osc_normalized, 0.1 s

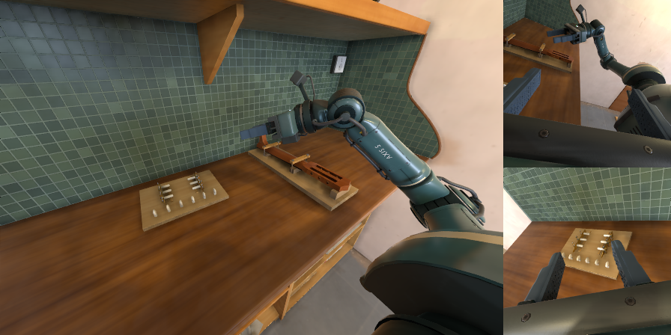R 480 -221 280, 72 59 -36, 59 -79 -13, 59. L 347 164 381, 3 -99 -13, -98 -5 19, 110. Base. Head -26 32. Camera 110 -39 429, 76 -37 -53, -44 -90 0

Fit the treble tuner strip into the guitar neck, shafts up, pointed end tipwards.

[0.101, 0.056, -0.089, -0.025, 0.047, -0.044, -0.08, 0.000, 0.000, 0.000, 0.000, 0.000, 0.000, -1.00, 0.000, 0.000, 0.000, 0.000, 0.000]
